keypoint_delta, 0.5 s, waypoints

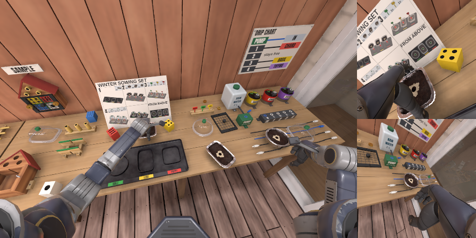R 477 534 251, 0 100 0, 57 0 82, 45, tips 15 20 124, 21 81 125, 4 80 125, -13 80 121, -28 112 97. L -183 682 499, -1 100 5, 21 5 -98, 96, tips 12 10 122, 23 -117 117, 3 -115 119, -14 -115 115, -29 -120 89. Base. Head 0 49. Camera 1549, 0 75 66, 100 0 0

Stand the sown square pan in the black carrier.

R501500500500499501499499501t500499501i500501500m500500500r500500500l500500500 L500483500500501499501500499t498488503i500502501m500504501r500506502l500499500 B501500500
